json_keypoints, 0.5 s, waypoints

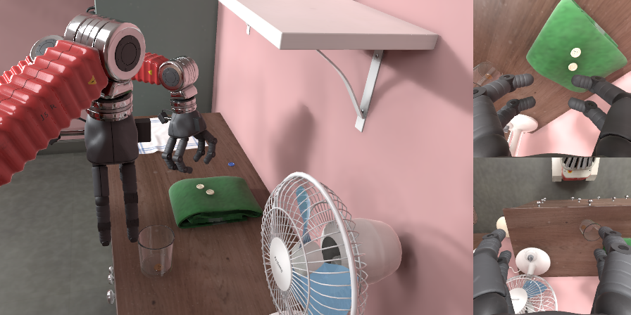R 472 -247 320, 0 0 -100, 0 100 0, 126, tips 18 -74 147, 18 74 147, -18 74 147, -18 -74 147. L 671 95 149, 14 -19 -97, 82 57 1, 47, tips 18 32 132, 18 -31 132, -18 -31 132, -18 31 132. Camera 462 -781 716, 30 81 -51, 95 -29 9
{"right": {"points": [472.7, -247.3, 440.0, 472.4, -320.3, 320.0, 472.3, -174.2, 320.1], "thumb": [18.4, -73.8, 146.7], "index": [18.4, 73.7, 146.7], "middle": [-18.4, 73.7, 146.7], "ring": [-18.4, -73.7, 146.7]}, "left": {"points": [653.6, 118.2, 265.9, 698.1, 114.4, 149.6, 643.1, 75.9, 149.2], "thumb": [18.4, 31.8, 132.4], "index": [18.4, -31.3, 131.9], "middle": [-18.4, -31.0, 132.4], "ring": [-18.4, 31.3, 132.1]}}

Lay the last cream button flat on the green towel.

{"right": {"points": [473.4, -247.5, 440.5, 473.2, -320.4, 320.5, 473.2, -174.3, 320.6], "index": [18.4, 73.6, 146.7], "middle": [-18.4, 73.6, 146.7]}, "left": {"points": [556.3, 125.3, 324.0, 603.4, 123.6, 207.4, 541.5, 80.5, 207.4], "thumb": [18.4, 35.9, 135.7], "index": [18.4, -35.5, 135.4], "middle": [-18.4, -35.7, 135.8], "ring": [-18.4, 35.5, 135.6]}}
